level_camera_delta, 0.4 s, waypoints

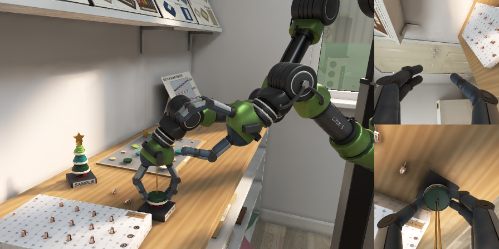R -68 407 767, 0 100 0, 97 0 26, 45, tips 0 -32 145, 12 31 146, -12 30 146. L 6 173 569, -96 13 -26, 13 99 3, 53, tips 0 35 145, 12 -35 146, -12 -35 146. Base. Camera 1265, 1 26 96, 100 -4 0

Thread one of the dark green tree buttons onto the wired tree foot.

R500500500500500500510t500495500i500505500m500505500 L500500500500500500501t500500500i500500500m500500500 B500500500
